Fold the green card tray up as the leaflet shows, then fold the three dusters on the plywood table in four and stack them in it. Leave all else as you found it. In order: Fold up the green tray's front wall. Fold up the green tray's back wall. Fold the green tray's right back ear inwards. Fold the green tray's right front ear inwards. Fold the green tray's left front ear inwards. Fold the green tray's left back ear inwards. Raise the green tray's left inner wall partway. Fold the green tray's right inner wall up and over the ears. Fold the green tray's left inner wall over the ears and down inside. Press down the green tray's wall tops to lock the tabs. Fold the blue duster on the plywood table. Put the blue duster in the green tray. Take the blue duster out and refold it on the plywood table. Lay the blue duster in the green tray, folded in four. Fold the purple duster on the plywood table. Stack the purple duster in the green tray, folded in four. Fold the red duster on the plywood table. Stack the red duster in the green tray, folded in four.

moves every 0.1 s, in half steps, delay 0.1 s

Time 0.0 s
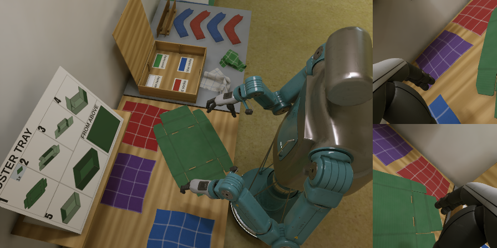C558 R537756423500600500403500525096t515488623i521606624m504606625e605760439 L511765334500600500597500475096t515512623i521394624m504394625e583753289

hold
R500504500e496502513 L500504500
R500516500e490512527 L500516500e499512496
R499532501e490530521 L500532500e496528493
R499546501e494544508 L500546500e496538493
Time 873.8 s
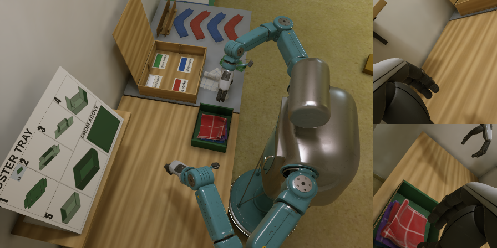C558 R543762451500600500457500410033t515523624i521571625m504571625e608719515 L493757348500600500577500436062t515492624i521415625m504414626e541719267

R494460523500532500500t500484500i500516500m500516500
R493462521500532500500
R492466523500534500500i500505500
R490470521501534499500
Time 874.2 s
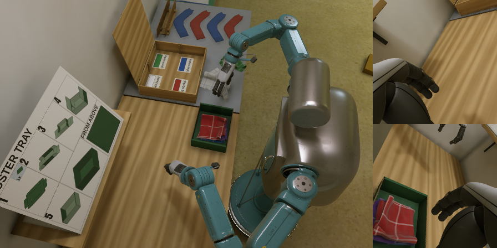C558 R541753456500600500436500423071t515504624i521590625m504590625e613717516 L493757348500600500577500436062t515492624i521415625m504414626e541719267

R490472521500532500500
R490476521500532500500
R490478521500532500500
R490480518501532501500
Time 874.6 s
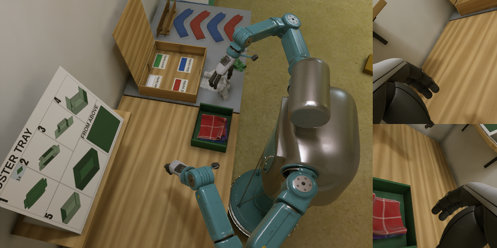C558 R539748461500600500419500441073t515503624i521591625m504591625e615715516 L493757348500600500577500436062t515492624i521415625m504414626e541719267

R489482520501532501500
R489482520500532500500
R487484518500532500500
R487486518500532500500
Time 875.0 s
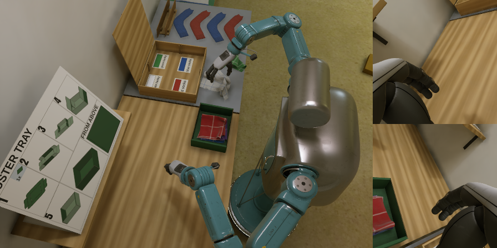C558 R537744465500600500407500462073t515503624i521591625m504591625e616714516 L493757348500600500577500436062t515492624i521415625m504414626e541719267

R487490518500532500500
R489492514500526500500e496488501
hold
hold
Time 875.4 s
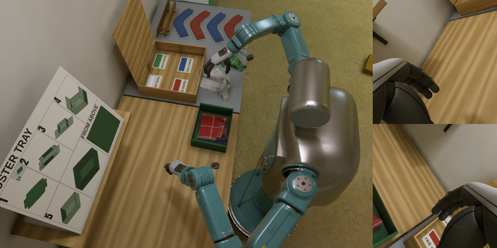C558 R534741469500600500402500482073t515503624i521591625m504591625e614713516 L493757348500600500577500436062t515492624i521415625m504414626e541719267

hold
hold
hold
hold
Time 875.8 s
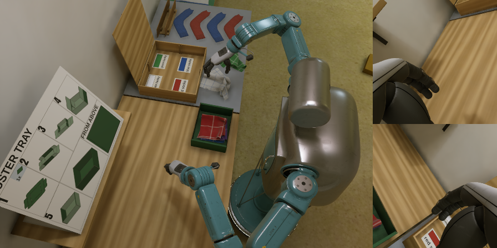C558 R534742469500600500402500482073t515503624i521591625m504591625e614712516 L493757348500600500577500436062t515492624i521415625m504414626e541719267

hold
hold
hold
hold
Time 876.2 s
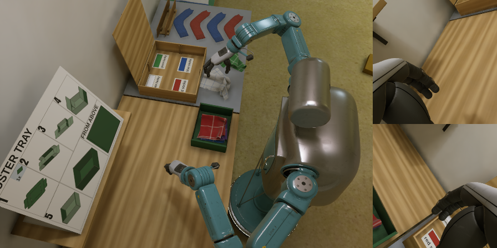C558 R534742469500600500402500481073t515503624i521591625m504591625e614712516 L493757348500600500577500436062t515492624i521415625m504414626e541719267

done
